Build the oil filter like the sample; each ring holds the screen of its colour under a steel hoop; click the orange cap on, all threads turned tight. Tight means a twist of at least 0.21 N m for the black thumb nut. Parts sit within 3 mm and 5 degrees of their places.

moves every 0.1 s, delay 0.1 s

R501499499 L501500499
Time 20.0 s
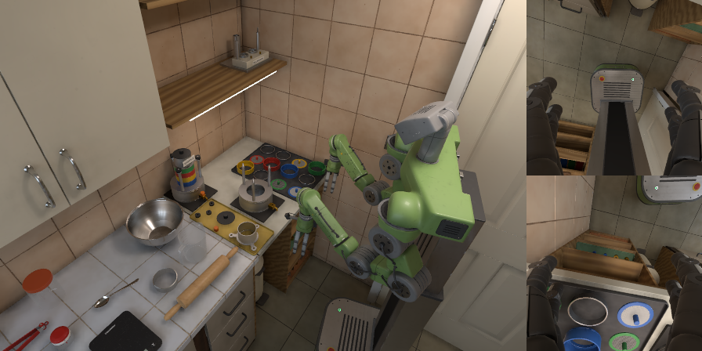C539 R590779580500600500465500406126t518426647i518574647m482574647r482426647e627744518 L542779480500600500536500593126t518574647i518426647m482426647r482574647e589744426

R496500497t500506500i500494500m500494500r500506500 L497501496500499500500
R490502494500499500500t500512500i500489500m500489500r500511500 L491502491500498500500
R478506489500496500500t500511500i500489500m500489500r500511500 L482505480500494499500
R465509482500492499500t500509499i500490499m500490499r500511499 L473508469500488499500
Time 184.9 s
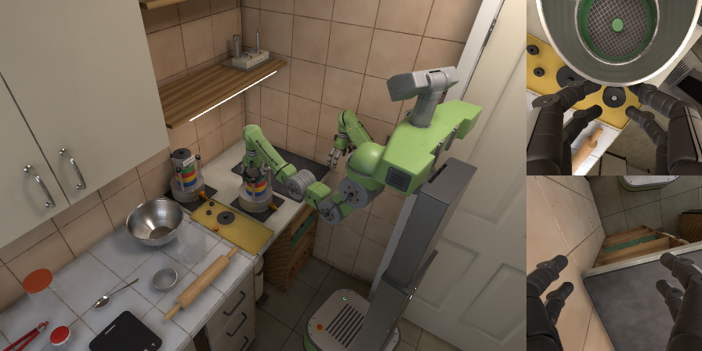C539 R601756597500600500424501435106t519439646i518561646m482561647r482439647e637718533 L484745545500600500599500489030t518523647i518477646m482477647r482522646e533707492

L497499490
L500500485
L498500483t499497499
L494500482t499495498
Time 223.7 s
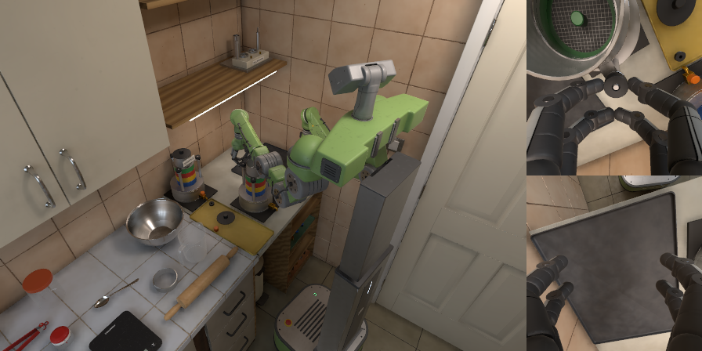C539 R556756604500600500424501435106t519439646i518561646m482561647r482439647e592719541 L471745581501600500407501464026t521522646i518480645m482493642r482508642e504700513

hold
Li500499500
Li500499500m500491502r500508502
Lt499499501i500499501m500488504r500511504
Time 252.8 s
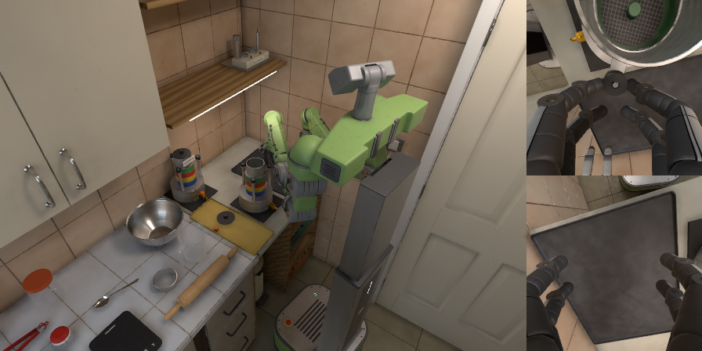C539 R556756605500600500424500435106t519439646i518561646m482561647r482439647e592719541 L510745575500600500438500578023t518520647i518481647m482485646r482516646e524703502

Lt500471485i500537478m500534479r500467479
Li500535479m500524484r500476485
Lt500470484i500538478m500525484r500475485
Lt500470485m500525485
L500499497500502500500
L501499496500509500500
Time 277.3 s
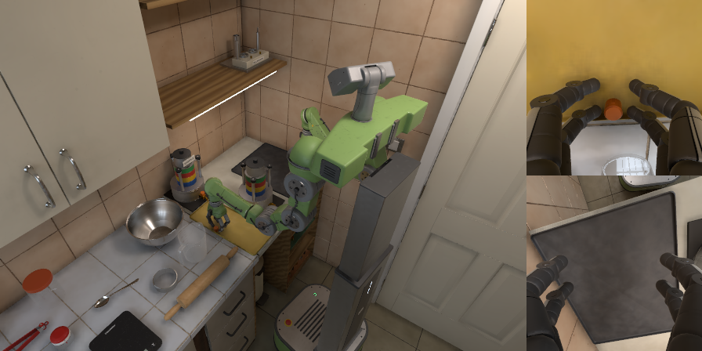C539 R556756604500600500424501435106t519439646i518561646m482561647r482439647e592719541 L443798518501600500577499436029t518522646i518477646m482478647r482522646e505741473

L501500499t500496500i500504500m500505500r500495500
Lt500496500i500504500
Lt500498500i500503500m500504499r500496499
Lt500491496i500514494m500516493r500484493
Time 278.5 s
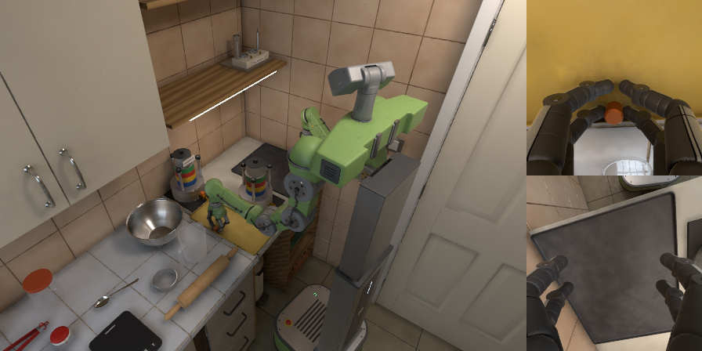C539 R556756604500600500424501435106t519439646i518561646m482561647r482439647e592719541 L443798518500600500577500436013t518516645i518487644m482482646r482518646e505741473

L502488500501501500500t500485494i500521490m500527488r500474488
L511484499501503501500t500479490i500528484m500535480r500465481
L522483498500507500500t500487494i500518490m500533482r500467483
L537483498500515500500t500495497i500507496m500524488r500476489
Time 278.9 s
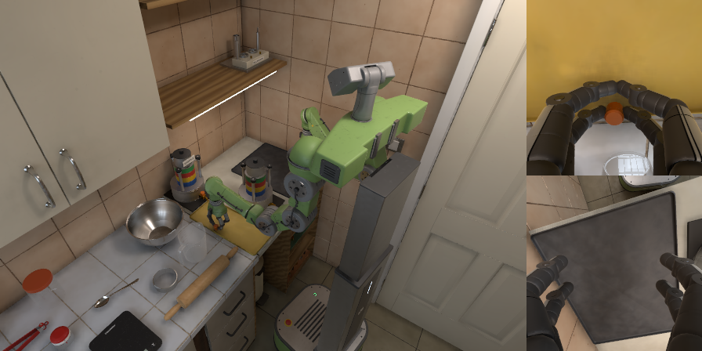C539 R556756604501600500424501435106t519439646i518561646m482561647r482439647e592719541 L446794518500600501575501433000t518507642i518497640m482484645r482516645e508741471

L548483498500523500500t500510505i500485507m500499502r500501502
L555485499499528500500t500511505
L556487501499531500500t500509504m500499501
L557489503500533499500
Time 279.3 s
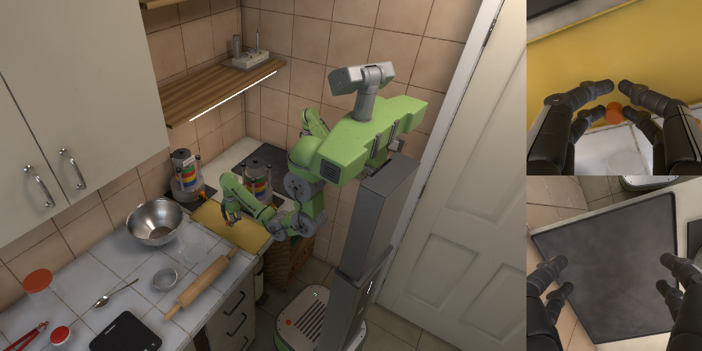C539 R556756604500600500424501435106t519439646i518561646m482561647r482439647e592719541 L465787518499600501548501413015t518516646i518486646m482482648r482519647e522742464

L556490506500535499500m500502499r500498500
L555491511499536499500t500499500r500497500
L554492516499536499500i500501500
L552493523500536499500r500497499e506492499
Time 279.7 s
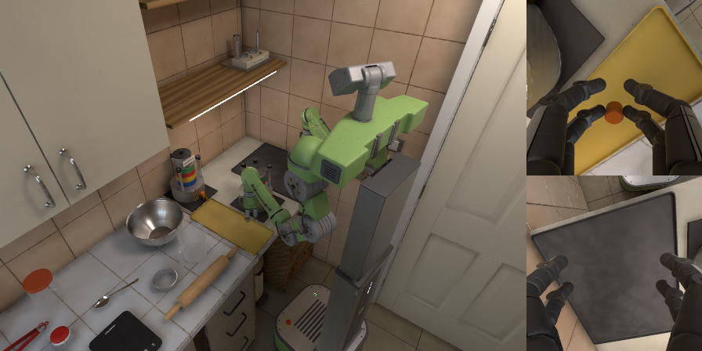C539 R556756604500600500424501435106t519439646i518561646m482561647r482439647e592719541 L488783522499600500500500400019t518517647i518482647m482482647r482518648e530740459

L548493529500535499500m500503499r500496499e502491508
L543494535500532499500r500496498
L536495538500527499500m500504499
L527496535500519499500
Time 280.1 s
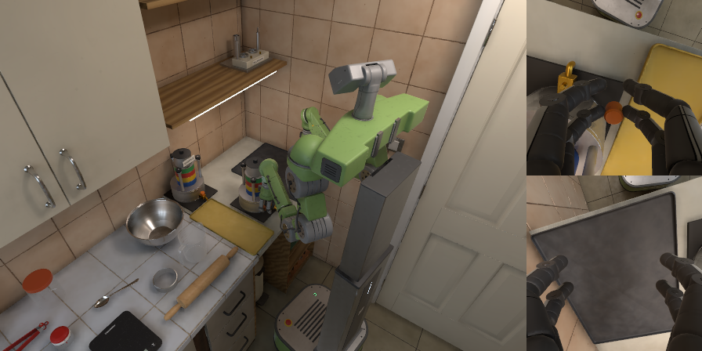C539 R556756604500600500424501435106t519439646i518561646m482561647r482439647e592718541 L507780534499600500454500411017t518517647i518483647m482482647r482517647e530737465

L518497529500512499500
L510498518500507499500m500505499
L505499509m500505498r500496498
hold
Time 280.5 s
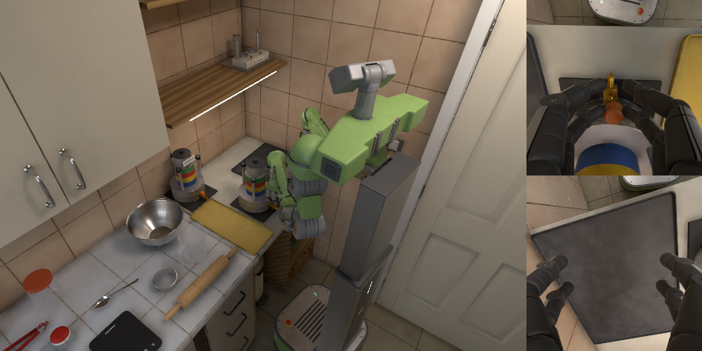C539 R556756605500600500424500435106t519439646i518561646m482561647r482439647e592718541 L514779545500600499441499420017t518517647i518483647m482482647r482518647e529736472

L500499500m500505498
L500499499501500500500r500495499
hold
Lm500505498
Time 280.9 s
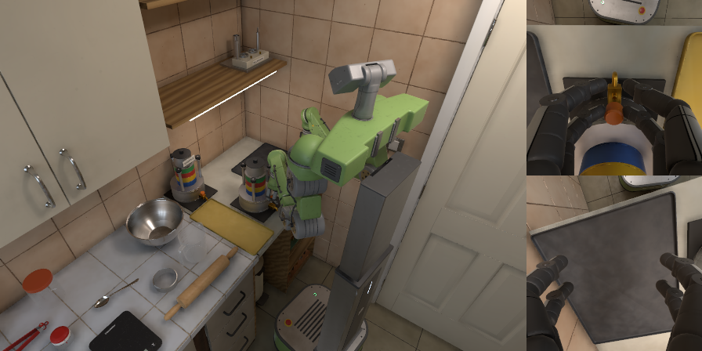C539 R556756604500600500424500435106t519439646i518561646m482561647r482439647e592718541 L514779546500600500440500420017t518517647i518483647m482483647r482518647e529736472

L500500499
Lm500506498r500494498
hold
L499500498m500506499
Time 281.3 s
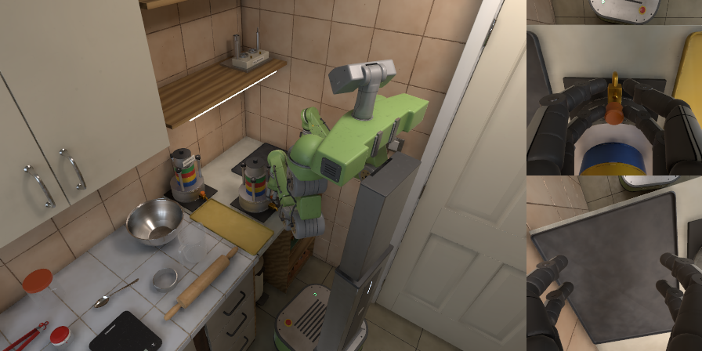C539 R556756604500600500424500435106t519439646i518561646m482561647r482439647e592718541 L514779546500600500440500420017t518517647i518483647m482483646r482518647e529736472

hold
L500500498r500493498
hold
hold
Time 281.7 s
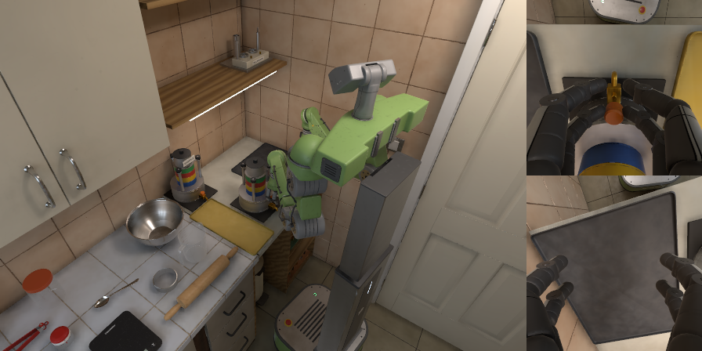C539 R556756604500600500424500435106t519439646i518561646m482561647r482439647e592718541 L514779545500600500440500420017t518517647i518483647m482483647r482517647e529736472

L502501498
L504504497m500507498
L503509498r500493498
L502513499
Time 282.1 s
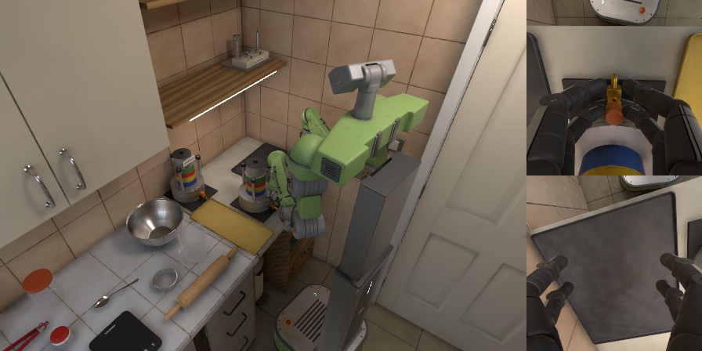C539 R556756604500600500424500435106t519439646i518561646m482561647r482439647e592718541 L515781545500600500440500420017t518517647i518483647m482483647r482517647e529737471

L501515499m500507497
L500514499
L500510499m500508497
L500506499r500492498
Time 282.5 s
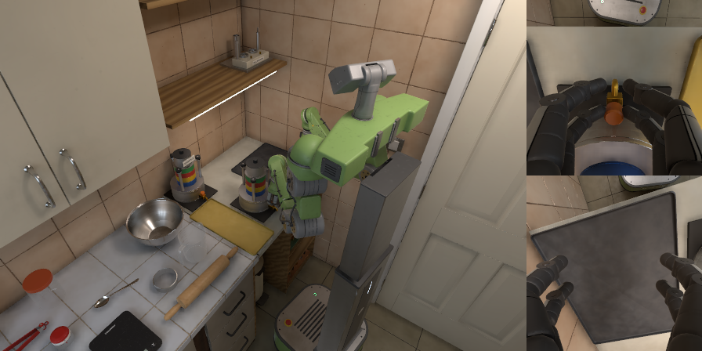C539 R556756604500600500424500435106t519439646i518561646m482561647r482439647e592718541 L515787545500600500440500420017t518517647i518483647m482483646r482517647e529739471

L501503498
hold
hold
L500499499
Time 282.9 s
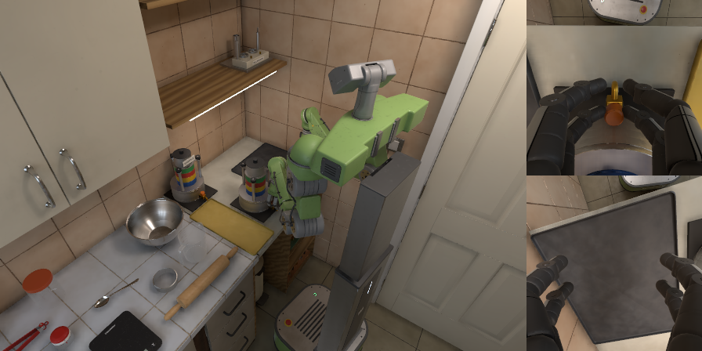C539 R556756604500600500424501435106t519439646i518561646m482561647r482439647e592718541 L515788545500600500441500420017t518517647i518483647m482483646r482517647e529740470

Lt500503500i500497500m500504498r500495498
Lt500506500i500494500m500500498r500499498
Li500494500m500499499r500500498
Lm500498499r500501498
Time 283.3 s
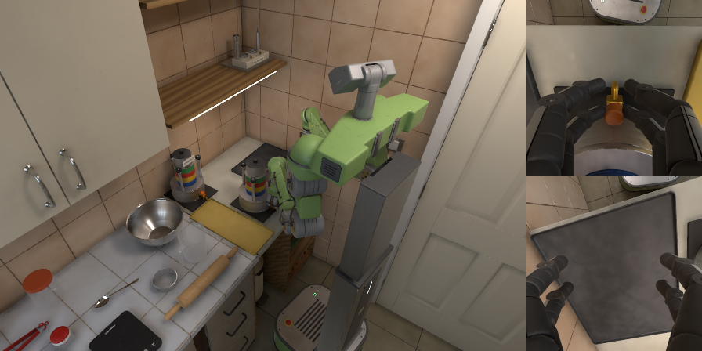C539 R556756604500600500424500435106t519439646i518561646m482561647r482439647e592718541 L515788545500600500440500420022t518520647i518481647m482483646r482518647e529740471

Lm500498500r500502499
Lm500497500r500503500
Lm500496501r500504501
hold
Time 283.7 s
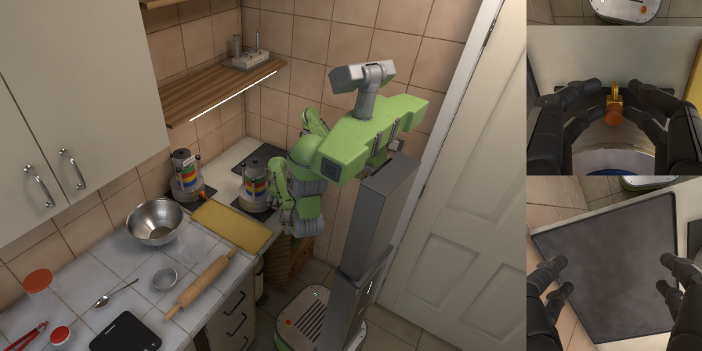C539 R556756604500600500424500435106t519439646i518561646m482561647r482439647e592718541 L515788545500600500440500420029t518523647i518477647m482480645r482520645e529740471

L500499499r500502501
hold
L500498499
L499494500
L497490501
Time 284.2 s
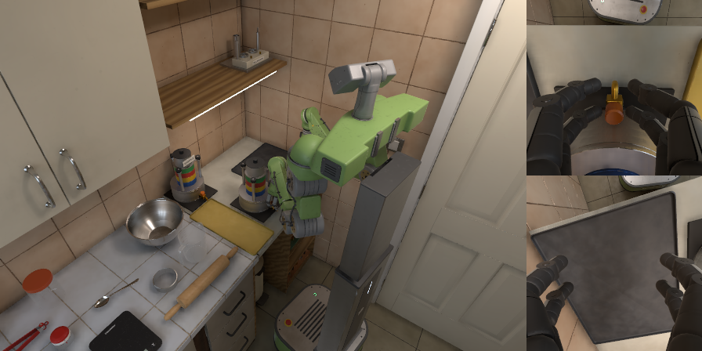C539 R556756604500600500424500435106t519439646i518561646m482561647r482439647e592718541 L515788545500600500440500420030t518523647i518477647m482477646r482523646e529740471

L497488501
L499489500t500497500i500503500m500502500r500498500
L500492498t500495500i500506500m500504500r500496500
L500495498t500495500r500496500
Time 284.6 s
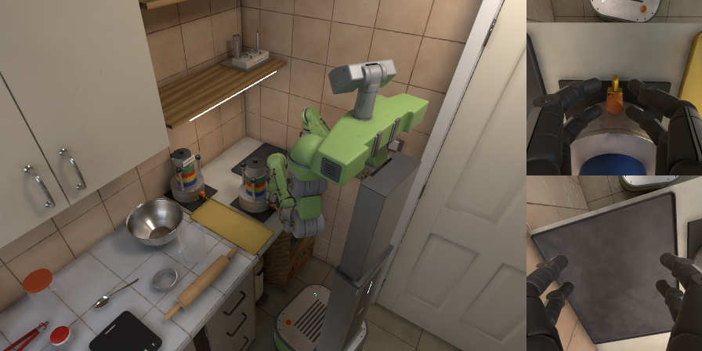C539 R556756604500600500424500435106t519439646i518561646m482561647r482439647e592718541 L514783546500600500440500420027t518521647i518478647m482478646r482522646e529738472

L500498499t500495500i500506500m500504500r500496500
Lt500495500i500506500m500504500r500496500
L500500499t500495500i500506500m500504500r500496500
Lt500495500i500506499m500504500r500496500
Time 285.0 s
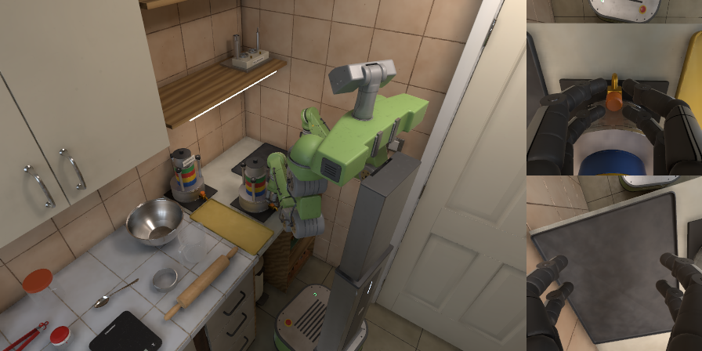C539 R556756604500600500424500435106t519439646i518561646m482561647r482439647e592718541 L514782546500600500440500420013t518515647i518486647m482483646r482517646e529737472

L500501499t500495500i500506499m500504500r500496500
Lt500495500i500505500m500504500r500496500
Lt500495500i500504500m500504500r500496500
Lt500495500i500504500m500504500r500496500
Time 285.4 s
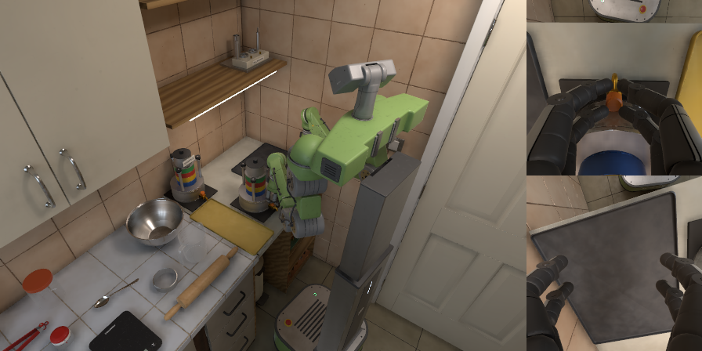C539 R556756604500600500424500435106t519439646i518561646m482561647r482439647e592718541 L514783546500600500440500420001t518509647i518492647m482487646r482513646e529738472

Li500504500m500504500r500496500
Lm500504500r500496500
L501500499m500504500r500495500
L501502498m500504500r500495500
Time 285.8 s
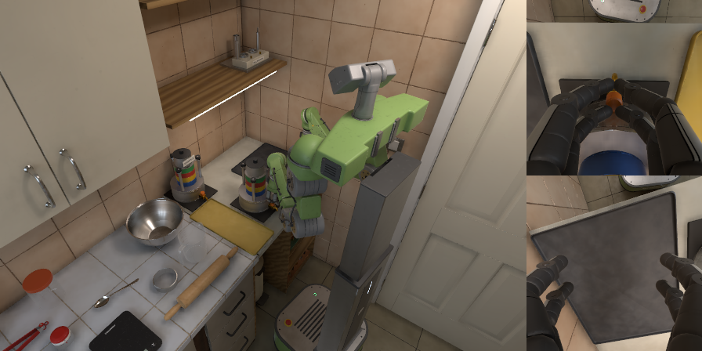C539 R556756604500600500424500435106t519439646i518561646m482561647r482439647e592718541 L514783546500600500440500420000t518506647i518493648m482491646r482509646e529738472

L501503498t500496498i500506498m500502499r500498499
L500504498t500494498i500508497m500505498r500496498
L500506499
L500507499
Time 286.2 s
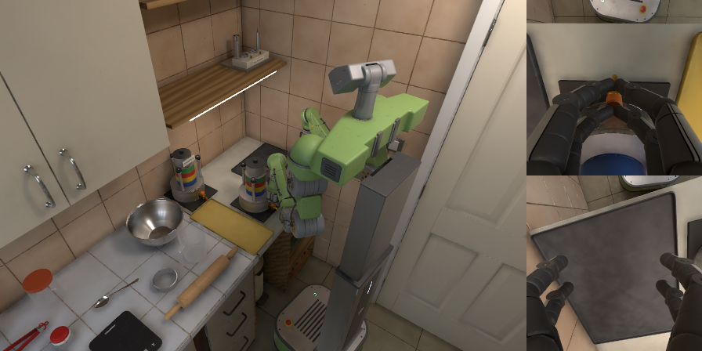C539 R556756604500600500424500435106t519439646i518561646m482561647r482439647e592718541 L514784546500600500440500420000t518506647i518494648m482493646r482506646e529738472

L500509498
L500510498499500500500
L500513498m500503499r500496499
L500515498t500496497
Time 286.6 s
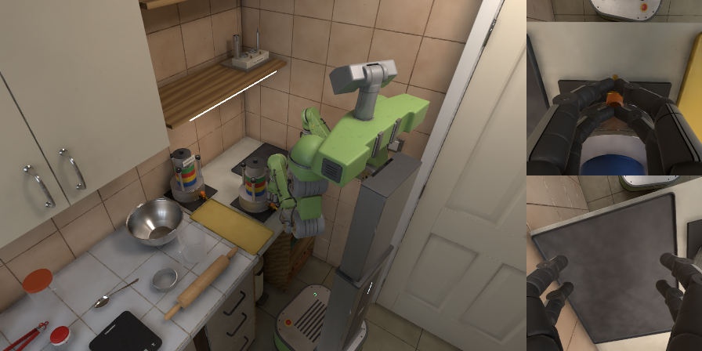C539 R556756604500600500424501435106t519439646i518561646m482561647r482439647e592718541 L514784546499600501441500420000t518506647i518494648m482494645r482507645e529739472

L500516498i500507497
L499516498
L499516498i500506497
Lt500496498
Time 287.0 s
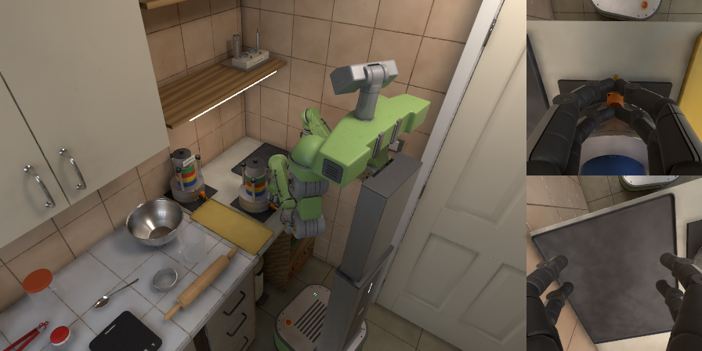C539 R557756604500600501424501435106t519439646i518561646m482561647r482439647e592718541 L514785546498600502441500419000t518506647i518494647m482494644r482508644e529739472

hold
L499515498
L499509498i500505497
L499503498t500496498
L500499498
L500496498t500497499i500505498
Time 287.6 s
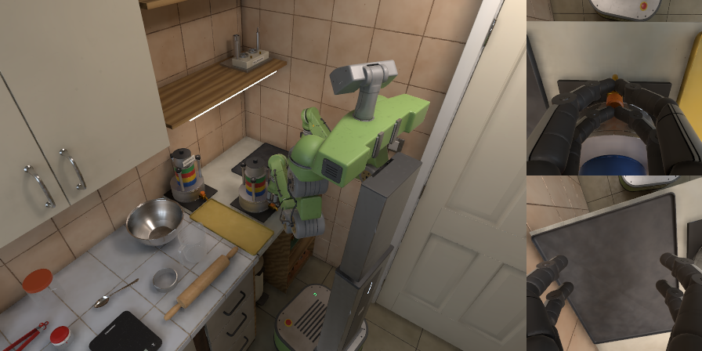C539 R556756604500600500424500435106t519439646i518561646m482561647r482439647e592719541 L514784546499600500441500420000t518506646i518494647m482494645r482507645e529739472

L500496498t500502499i500499499m500498500r500501500
L501496498t500512500i500489500m500490500r500510500
Lt500518500i500482501m500485501r500515501
Li500484501m500486501r500514501
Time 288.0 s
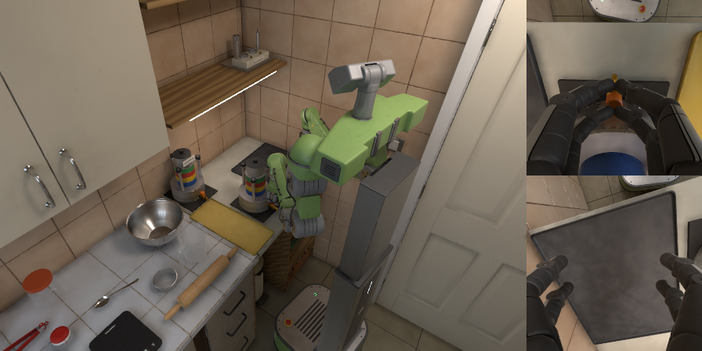C539 R556756604500600500424500435106t519439646i518561646m482561647r482439647e592718541 L514783546500600500441500420002t518510646i518492646m482491646r482508646e529738472

L500501499t500508500
L499503500t500502500
L500506500i500499500
L500509499t500499500
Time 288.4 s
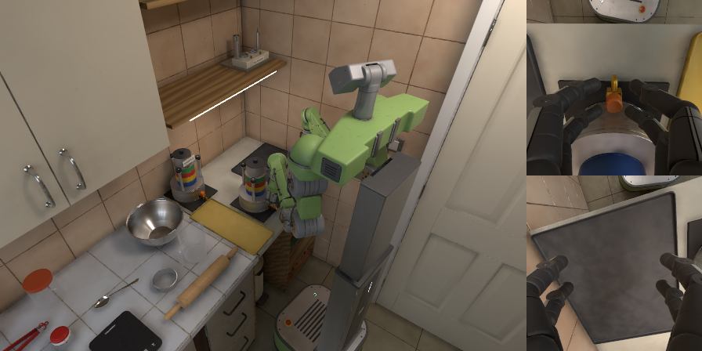C539 R556756604500600500424500435106t519439646i518561646m482561647r482439647e592718541 L514784546500600500440500420032t518524646i518476647m482478647r482522647e529738472

L500510498i500501500
L500509498t500498500i500503500m500503500r500497500
Lt500495500i500506500m500505500r500495500
L500502499
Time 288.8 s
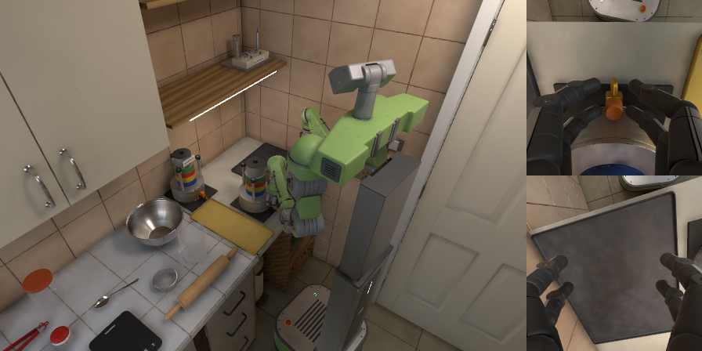C539 R556756604500600500424500435106t519439646i518561646m482561647r482439647e592718541 L514788545500600499440499420030t518523646i518477647m482478647r482522647e529740472

Lt500495500
Lt500495498i500510496m500509496r500490496
Lt500489495i500519492m500519492r500480492
Lt500500501i500499500m500501500r500499500
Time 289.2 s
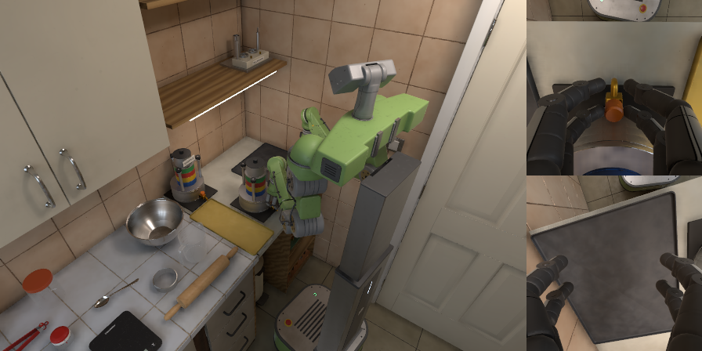C539 R556756604500600500424500435106t519439646i518561646m482561647r482439647e592718541 L514788545500600500441500420014t518516645i518486645m482482646r482518646e529740471

Lt500503502
Lm500501501
L501499499r500498500
L501498499
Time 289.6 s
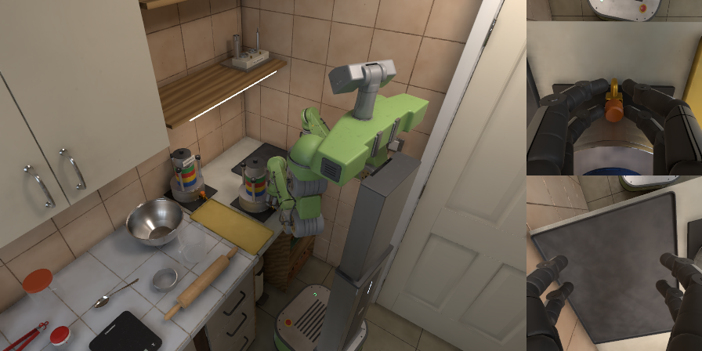C539 R556756604500600500424500435106t519439646i518561646m482561647r482439647e592718541 L514788546500600500441500420016t518516646i518484646m482481647r482519647e529740471

L500497499
L500497499m500503499r500497499
Lr500496499
hold
